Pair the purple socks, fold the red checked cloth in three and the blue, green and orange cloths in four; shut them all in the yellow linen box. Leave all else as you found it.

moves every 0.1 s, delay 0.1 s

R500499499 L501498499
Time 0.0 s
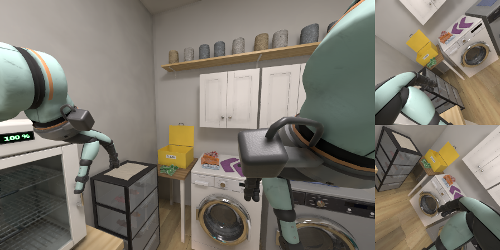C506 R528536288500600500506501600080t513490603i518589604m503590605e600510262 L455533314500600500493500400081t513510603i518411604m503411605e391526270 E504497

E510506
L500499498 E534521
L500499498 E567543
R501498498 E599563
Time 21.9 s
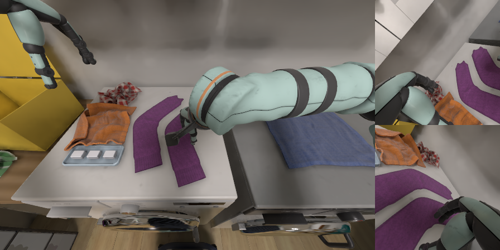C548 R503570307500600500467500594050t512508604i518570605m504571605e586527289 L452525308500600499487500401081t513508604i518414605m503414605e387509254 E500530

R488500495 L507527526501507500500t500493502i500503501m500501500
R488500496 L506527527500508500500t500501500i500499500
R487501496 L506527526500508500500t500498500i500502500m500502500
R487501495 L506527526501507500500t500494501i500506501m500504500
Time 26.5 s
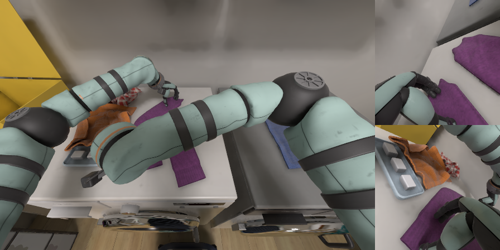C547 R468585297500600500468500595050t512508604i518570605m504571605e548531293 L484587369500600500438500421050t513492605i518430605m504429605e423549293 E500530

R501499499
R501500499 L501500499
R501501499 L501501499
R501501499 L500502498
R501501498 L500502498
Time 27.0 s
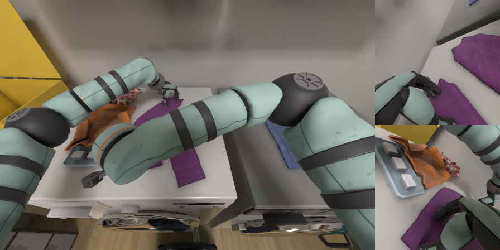C547 R468586297500600500468500595050t512508604i518570605m504571605e548532294 L484588369500600500438500421050t513492605i518430605m504429605e424550293 E500530

R501501498 L501501499
L501501499
L500502498
R500500500 L500503498
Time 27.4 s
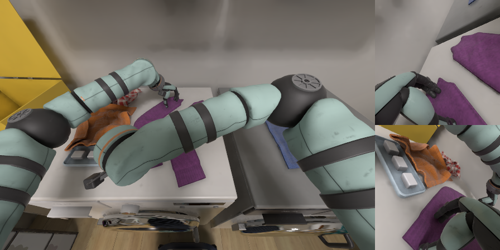C547 R468587297500600500468500595050t512508604i518570605m504571605e548532294 L484589369500600500438500421050t513492605i518430605m504429605e424550293 E500530

R500500500
hold
R501499499
R501500499 Lt500501500
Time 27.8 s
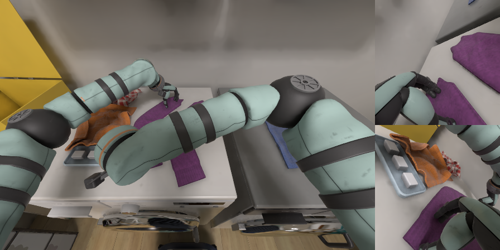C547 R468587298500600500468500595050t512508604i518570605m504571605e548533294 L484589369500600500438500421050t513491605i518430605m504429605e423551294 E500530

hold
hold
R501500500 L500502499i501499500
hold
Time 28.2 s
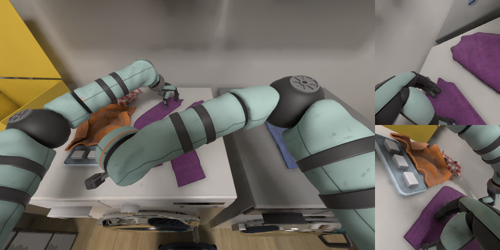C547 R468588298500600500468500595050t512508604i518570605m504571605e548533294 L484589369500600500438500421050t513492605i518430605m504429605e423551294 E500530

hold
R500498499
R500499501
R499500503 Lm499500501
R499502503 Lt500501499
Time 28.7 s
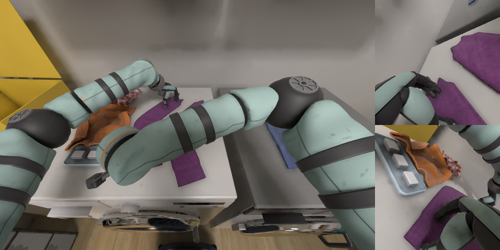C547 R468588298500600500468500595050t512508604i518570605m504571605e548534294 L484589369500600500438500421050t513492605i518429605m504429605e423551294 E500530

R500503501 L500503499i499500500
R501502500 L500503499m500500501
Rt501501500 Lt500501500
hold
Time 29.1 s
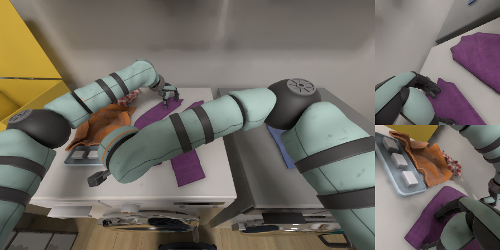C547 R468589299500600500468500595050t512507604i518570605m504571605e548535295 L484589369500600501438501421051t513492604i517429605m503429605e423551294 E500530

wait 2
Lt500500501
Ri500501500 Li501500500
Rt501502501
R500501499m499500501 L500502499
Ri500500501 Li500501500m500501500
Rt501506500i500496500m500498500 L500503499t500495500i500504500m500502500
R501501499500500500500t501518498i500488499m500494499 Lt501484498i499511499m500506499
Rt502531493i500480496m501490498 Lt502473495i499517498m500509498
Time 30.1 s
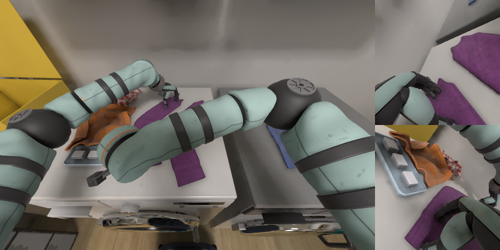C547 R468589299500600500468500595048t512509605i518569606m503570605e547535295 L484589369500600501438501421048t512491605i518431605m503430605e423551294 E500530

Rt503532490i499479495m500488497 L500502499t502473494i499517497m500511498
R501501500t502518494i499486497m500489498 Lt501484496i500511498m500509499
Rt500502500i500496500m500493500 L500501499t500496499m500507500
R500500498t499495503i500500501 L500501498t499504502i500500501m500504501
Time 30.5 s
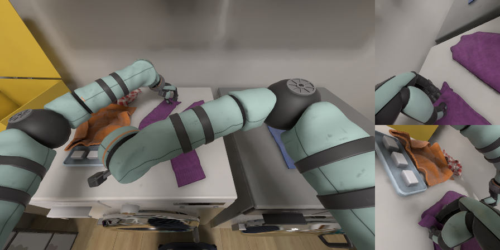C548 R468589299500600500468500595005t514536599i517551602m503557603e548535294 L484589369500600500438500421007t514465600i517449603m503443603e423551293 E500530

Rt499494503i500501501m500498501 Lt499507503i500498502
Rt499494503m500499501 Lt499506503
R501501499t499494502i500502501 L500502499t500505502
Rt500495502 Lm500501501
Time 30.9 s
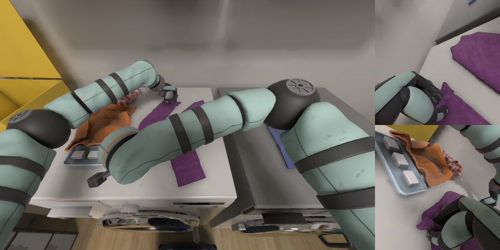C547 R468589299500600501468499595010t513530602i517551603m503555604e547535294 L484589369500600500438500421011t513471603i517449604m503446604e423551294 E500530

Ri501503501 Lt500503501i501498501
R501502500t500496501i501504501m500501501 Lt500505501i501496501m500499501
Rt500493501i501508502m500504502 Lt500509501i501492501m500495501
R501501500t500489501i500512502m500508502 Lt500512501i500489501m500490501
Rt500489500i500512501m500509501 Lt500512501i500489501m500490501
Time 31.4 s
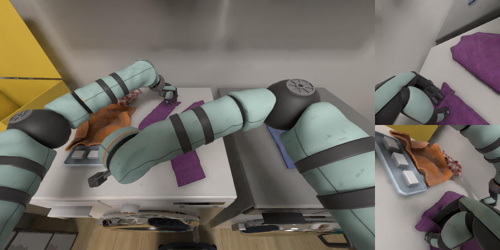C547 R468589299500600501468499595016t513525604i518552604m503555604e548535295 L484589369500600500438500421015t513474603i518447604m503446604e423551294 E500530

Rt500492500i500512501m500509501 L500502500t500511501i500490501m500491501
Ri500510501m500507501 Lt500509501i500492501m500493501
Ri500508501m500506501 Lt500508500i500493500m500494500
Rt500502501i500505501m500504501 Lt499505500i500496500m500497500
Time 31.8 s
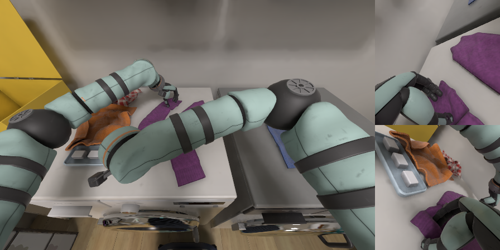C547 R468589299500600501468499595036t513515604i518563605m503564605e548535295 L484589369500600500438500421034t513484604i518437605m503437605e424551294 E500530

Rt500505500i500499500m500499500 Lm500498501
Rt501514498i500492499m500495500 Lt500494500i500503500m500501500
Rt501521494i500486497m500492498 Lt501483497i500510498m500505499
R501501499t501520494i500486497m500492498 L500502499t502474493i500517496m500508498
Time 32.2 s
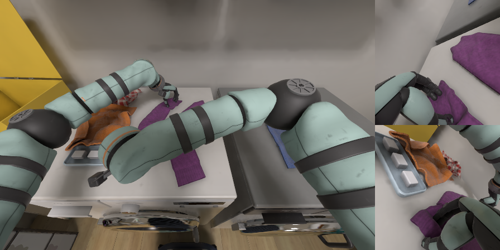C547 R468589299500600501468499595032t513519604i518563605m503565605e548535295 L484589369500600500438500421036t513484604i518436605m503436605e424551294 E500530

R501501498t501516495i500488497m500493499 Lt503470488i500520494m500511497
Rt500505499i500495499 Lt502481493i500514497m500508499
R500500498t500497502i500500501m500498501 Lt500496500i500505500
R500501498t499495502i500501501 L500500498t500501502i499503501m500501502
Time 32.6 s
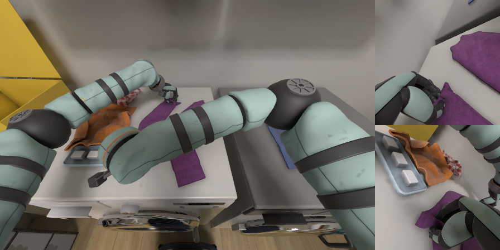C547 R468589299500600500468499595004t514537600i518551603m503556603e548535294 L484590369500600500438500421001t514462599i518450602m503446602e423551293 E500530

R501501499t499494502i500501501m500500501 Lt500503502i499502500
Rt499495502i500502501 L500502499t500504502i500501500
Rt500495502i500503501m500500501 L500503499t500504502m500500501
Rm500501501 Lt499505502i500499501
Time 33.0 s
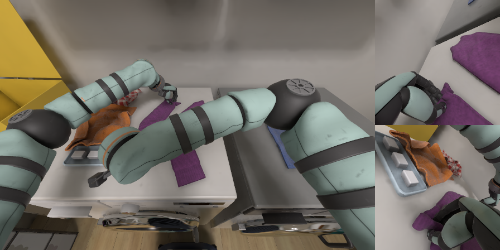C547 R468589299500600501468499595009t513531602i518551603m503555604e548535294 L484589369500600500438500421003t514465601i517451604m503447604e423551294 E500530

Rt500497501 Lt499505502i500498501m500499501
Rt500497501i500503502
Ri500503501m500501501 Lt500504501i500497501m500498501
Rt500496500i500505501 Lt500507501i500494501m500497501
Rt500494500i500506501m500502501 Lt500510501i500492501m500495501
L500502499t500510501i500492501
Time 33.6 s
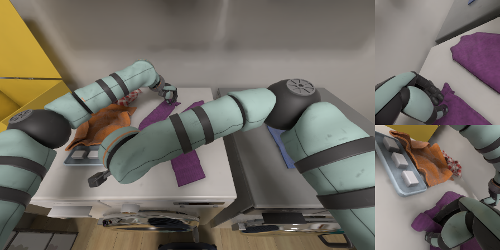C547 R468589299500600501468499595015t513526604i518552604m503556604e548535295 L484589369500600501438501421008t513469603i517450604m503447604e423551294 E500530

Rt500496501i500506502m500503502 Lt500510501i500493501m500495501
Rt500500501 Lt500506501i500496501m500498501
Rt500504500i500502501m500501501 L500503500t500501501m500498501
Rt501512497i500496499m500497499 Lt500492499i500503500m500501500
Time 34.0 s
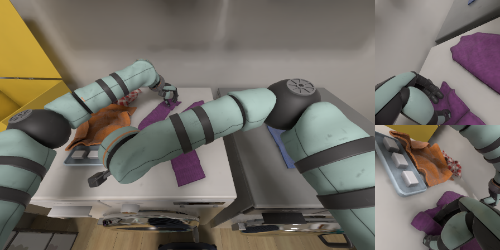C547 R468589299500600501468499595022t513521605i517555605m503557605e548535295 L484589369500600500438500421022t513478604i517444605m503443604e423551294 E500530

R500502500t501516496i500492498m500495499 Lt501483496i500509498m500504499
R500501500t500509498i500495499m500497500 Lt502477493i500513496m500507498
Rt501511496i500493498m500496499 L500502499t503474488i499517493m500509497
Rt501510496i500492498m500495499 Lt502483492i499512495m500507498
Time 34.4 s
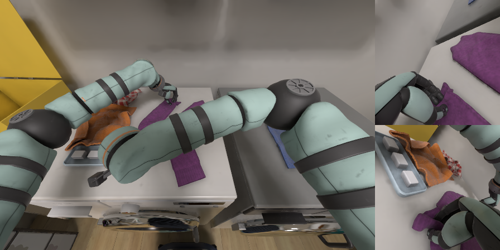C547 R468589299500600501468499595004t514534602i517549603m503553604e548535294 L484589369500600500438500421003t514465601i517451603m503447603e424551294 E500530

R501501498t502516493i499489496m500493498 L499501498t503483491i500513495m500506499
Ri499489496
R501502499t501514494 L500502499t502486493i500512496
Rt501511496i500492497m501496499 Lt501490496i499509497m500502500
